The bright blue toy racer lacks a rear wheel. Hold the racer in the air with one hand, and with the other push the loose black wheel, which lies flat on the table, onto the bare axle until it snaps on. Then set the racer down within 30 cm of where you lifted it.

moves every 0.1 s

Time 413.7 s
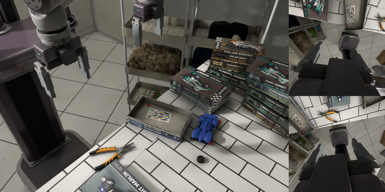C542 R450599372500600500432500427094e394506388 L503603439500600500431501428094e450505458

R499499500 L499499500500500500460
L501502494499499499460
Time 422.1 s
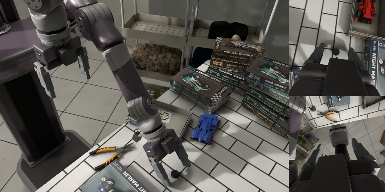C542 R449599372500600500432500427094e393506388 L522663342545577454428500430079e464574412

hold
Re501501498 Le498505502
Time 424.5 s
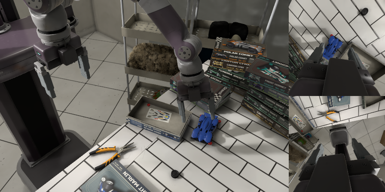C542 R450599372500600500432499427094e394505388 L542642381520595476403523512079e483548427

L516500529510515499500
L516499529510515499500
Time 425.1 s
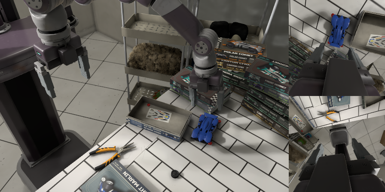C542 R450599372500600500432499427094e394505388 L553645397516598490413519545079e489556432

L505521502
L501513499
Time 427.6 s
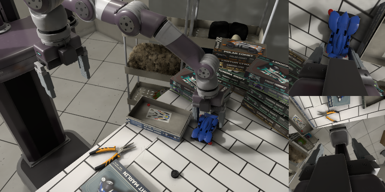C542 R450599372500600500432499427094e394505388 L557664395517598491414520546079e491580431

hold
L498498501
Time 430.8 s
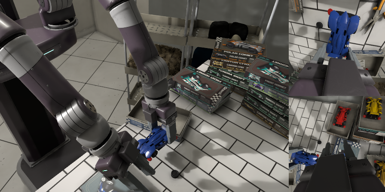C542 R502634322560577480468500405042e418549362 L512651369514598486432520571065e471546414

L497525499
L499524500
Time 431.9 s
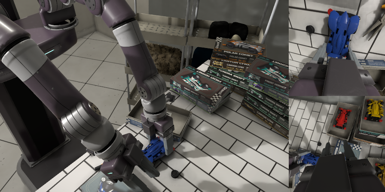C542 R504634322561577480469500405042e419550362 L511664368514598485433520571065e472556412

hold
R498498501
R497498502 L500499501
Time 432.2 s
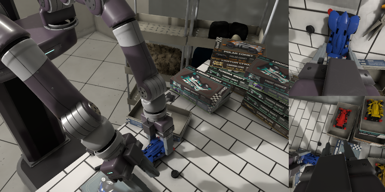C542 R504634322561577480469500405042e419550362 L511664368514598485433520571065e472556412

hold
hold
hold
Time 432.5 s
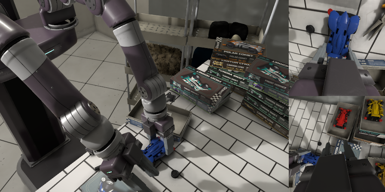C542 R503634322561577480469500405042e419550362 L511664368514598485433520571065e472556412

L499498501500500500514
L499497500
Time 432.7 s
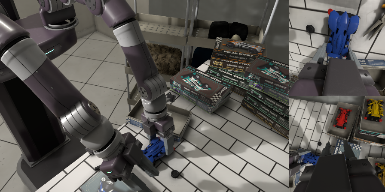C542 R503634322561577480469500405042e419550362 L511664368514598485433520571079e472556412

L497497499501500501500
L495498496503500502500
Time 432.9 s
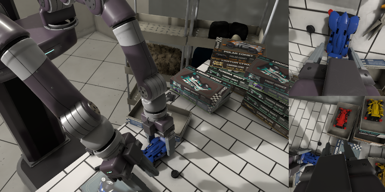C542 R503634322561577480469500405042e419550362 L511663368513598486433519571079e472556412

L490501492505500504500
L486504489506500506500
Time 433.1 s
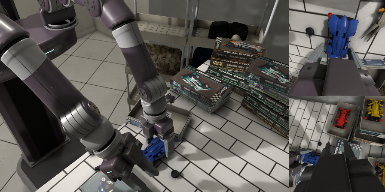C542 R503634322561577480469500405042e419550362 L509663367510599490432515572079e471557410

L484505487507500507500
L485504488507500507500
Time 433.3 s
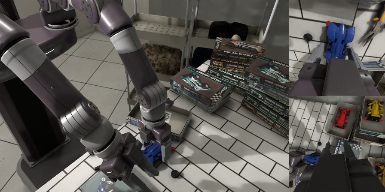C542 R503634322561577480469500405042e419550362 L506665364505600495431507572079e470562408

L490504492505500505500
L495504497
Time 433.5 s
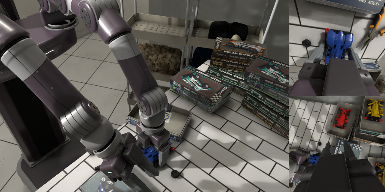C542 R503634322561577480469500405042e419550362 L504666362501600500431501573079e469566406

hold
hold
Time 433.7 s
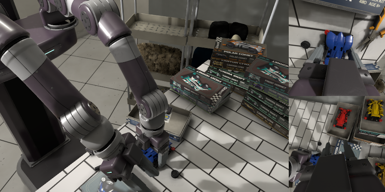C542 R503634322561577480469500405042e419550362 L504667362501600500431501572079e469567406

L499499500
hold
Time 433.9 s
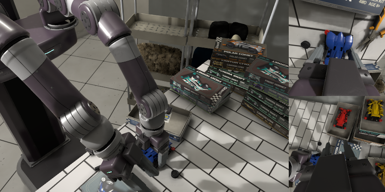C542 R503634322561577480469500405042e419550362 L504667362501600500431501572079e469567406

L499499500500500500460
L499499501500500500460
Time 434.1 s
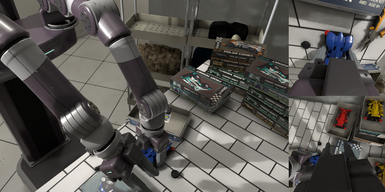C542 R503634322561577480469500405042e419550362 L504667361501600500431501573065e469567406

L499499501500500500460
L499499501500500500490
L499499501500500500490
L499499501500500500490
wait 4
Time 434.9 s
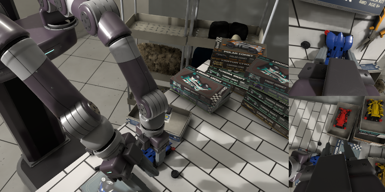C542 R503634322561577480469500405042e419550362 L504667362501600500431501573058e469567406

L499491501
L499482501
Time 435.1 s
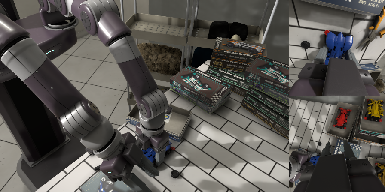C542 R503634322561577480469500405042e419550362 L504666362501600500431500573058e469566406

L500468500
R499499501 L499460502
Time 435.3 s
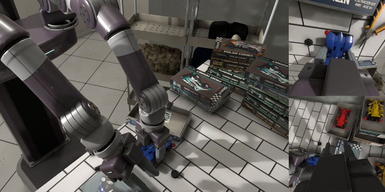C542 R503634322561577480469500405042e419550362 L504660362501600500431501573058e469561407

R502503506 L499459509500498501500
R507508513 L499464519499496503500
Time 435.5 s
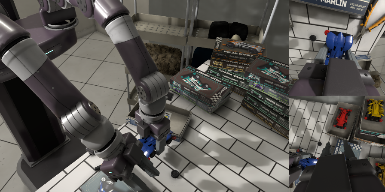C542 R504634323561577480469500405042e419550362 L504651363501600499430501572058e468554408

R513514521 L499471533499493505500
R518518526 L499478544499491506500
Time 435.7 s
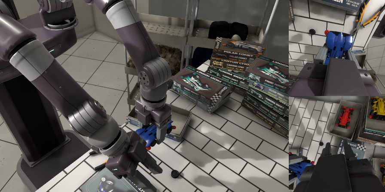C542 R507637327561577480469500405042e422552364 L504645369498600498427500568058e469545413

R519520528 L499481548498490506500
R519520528500499499500 L498482547498490506500
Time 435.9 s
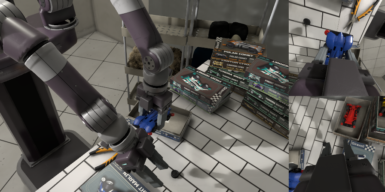C542 R510641331561577480469500405042e425556367 L504642376494600497424498564058e471538419

R520520529 L497485539499491506500
R520519528 L498489528500494504500
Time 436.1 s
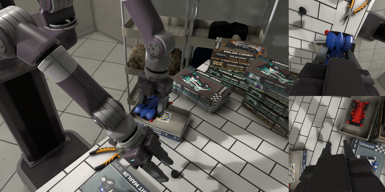C542 R515646339561577481470500405042e428561370 L504638387490599494418495558058e472533425

R518519525 L499494515500497502500
R516519520500499499500 L499497505
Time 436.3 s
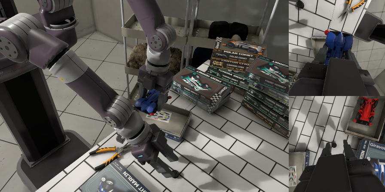C542 R518650343561577480469500405042e430566373 L504637391488599493417494556058e472531427

R511519513
R507518505
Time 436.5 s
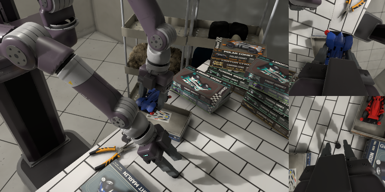C542 R522655347561577481470500405042e431573375 L504637391488599493417494556058e472531427

R504514501
R501509500
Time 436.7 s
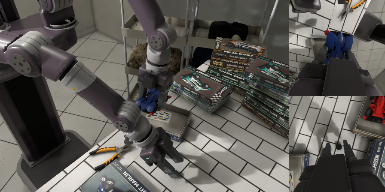C542 R523658347561577481470500405042e431578375 L504637391488599493417494556058e472531427

R499504500
hold
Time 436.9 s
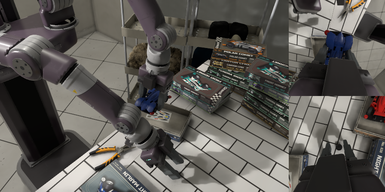C542 R524660347562576481470500405042e431580375 L504637391488599493417494556058e472531427

hold
hold
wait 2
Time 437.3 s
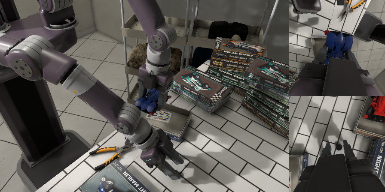C542 R524660347562576481470500405042e431580375 L504637391488599493417494556058e472531427

R499499499
hold
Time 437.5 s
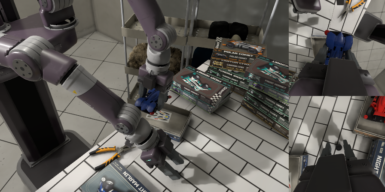C542 R524660347562576481470500405042e431580375 L504637391488599493417494556058e472531427

hold
hold
R498500500
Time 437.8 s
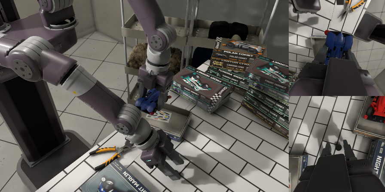C542 R524660347562576481470500405042e431580375 L504637391488599493417494556058e472531427

R498502500
R498504499500500501500
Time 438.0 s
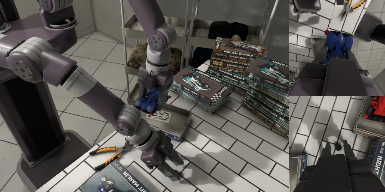C542 R524661347562576481470500405042e431581375 L504637391488599493417494556058e472531427

R498504499
hold
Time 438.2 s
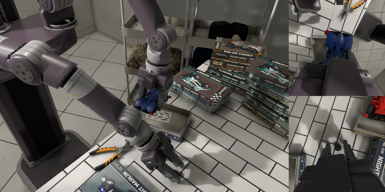C542 R524662346561577481470500405042e431583375 L504637391488599493417494556058e472531427

hold
hold
R498498500500500500460
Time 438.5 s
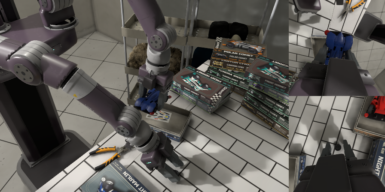C542 R524662346561577481470500405042e431583375 L504637391488599493417494556058e472531427

R498499500500500500460
R498499500500500500460
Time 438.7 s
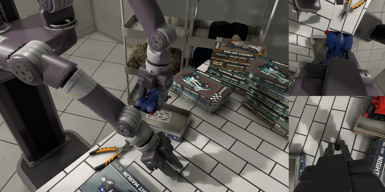C542 R524662346561577481470500405023e431583375 L504637391488599493417494556058e472531427

R498499501500500499490
R498499501500500499490
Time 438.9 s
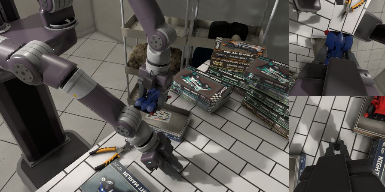C542 R524662346561577481470500405023e431583375 L504637391488599493417494556058e472531427

R498499501500500500490
hold
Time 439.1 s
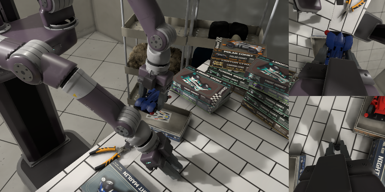C542 R524662346561577481470500405023e431583375 L504637391488599493417494556058e472531427

hold
hold
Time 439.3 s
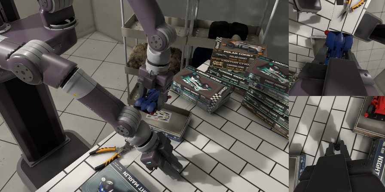C542 R524662346561577481470500405023e431583375 L504637391488599493417494556058e472531427

R499499500
hold
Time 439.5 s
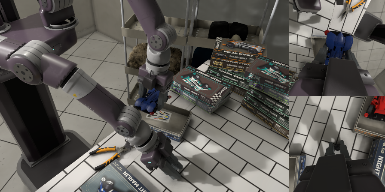C542 R524662346561577481470500405023e431583375 L504637391488599493417494556058e472531427

hold
hold
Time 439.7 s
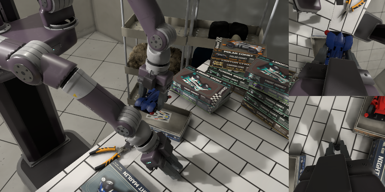C542 R524662346561577481470500405023e431583375 L504637391488599493417494556058e472531427

R498492500
R497484501499500498500
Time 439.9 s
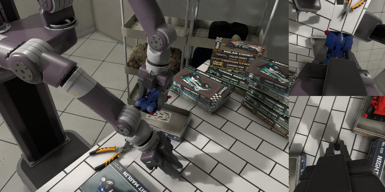C542 R524660346562576481470500405023e431582375 L504637391488599493417494556058e472531427

R493473502497500492500
R488466503496500487500
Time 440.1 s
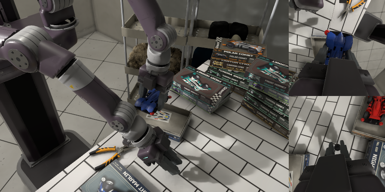C542 R522654347567571479470500404023e431573375 L504637391488599493417494556058e472531427

R485462504495500485500
R483463505495500484500 L498498499500499500500
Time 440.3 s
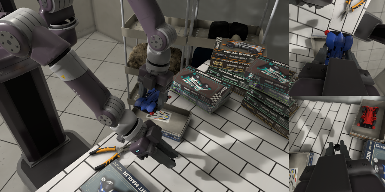C542 R520649348573565477470500404023e430563375 L504637391488599493417494556058e472531427

R477466503496498483500 L495497494500496502500
R470471502498496484500 L490496489499493504500
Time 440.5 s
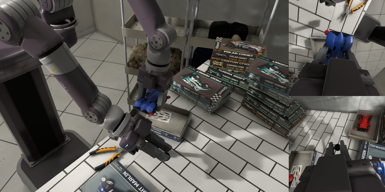C542 R514640349582552477472501404023e428555375 L502636390486599493415492552058e472531427

R461475501501494484500 L485495481498489506500
R455478500502492485500 L481493475497486508500
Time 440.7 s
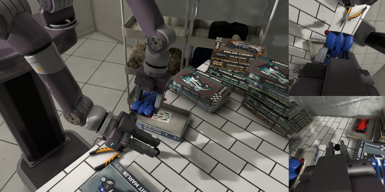C542 R505635349588543481477504403023e425550372 L499635385482598490411488544058e471532425

R452479501503491485500 L479491473496485510500
R452479501503491485500 L479491474496485510500
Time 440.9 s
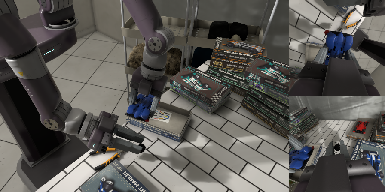C542 R497632349592536486482507402023e421547367 L496634381478597487409484537058e471532424

R452479501502491485500 L479491473496485509500
R453480500502491485500 L480492473496484509500
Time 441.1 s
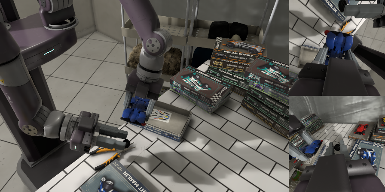C542 R484626350597524494491511401023e417546362 L490632374472594480406478525058e469532423

R452479500502491484500 L480492473496484510500
R451479500503491484500 L480492473496484510500
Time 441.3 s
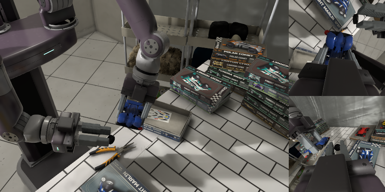C542 R474622350599514500498513401023e411546355 L486631368468591474405471514058e468533421

R451479500503491485500 L480491474497485509500
R451480501502491485500 L480491474497485509500
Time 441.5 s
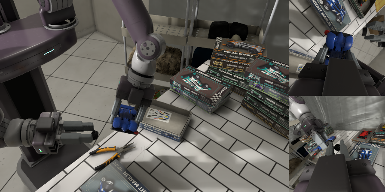C542 R464617350600503506506516401023e405547349 L482629362465589469406465504058e467533420

R452480501502492485500 L481491473496484510500
R456482501502492485500 L481491473496484510500
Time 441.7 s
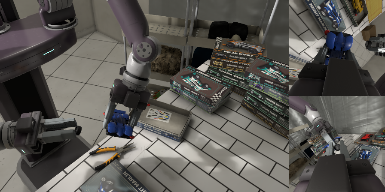C542 R454613350599493512513516402023e398549342 L478627357463585463409458494058e466533418

R474491503501494489500 L482491474496484509500
R493501505500496493500 L482492475496485509500
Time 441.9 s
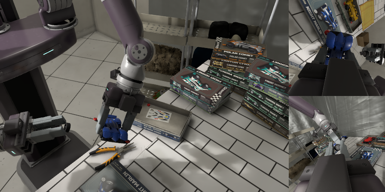C542 R449612350598487515517516403023e393552339 L475626352462583458412454487058e464533417

R507506506 L486493480497487508500
R512508506500499499500 L490494486498491506500
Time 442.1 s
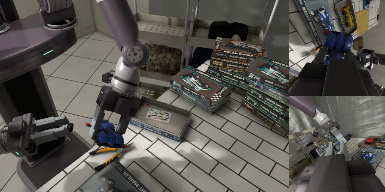C542 R451613351597484517519516403023e395555339 L471625347462579453417448480058e462533416

R508505504 L495496493498495503500
hold
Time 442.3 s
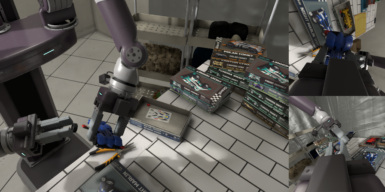C542 R453615352597484517520516403023e397557339 L470624345462578450420445477058e462533415

hold
hold
hold
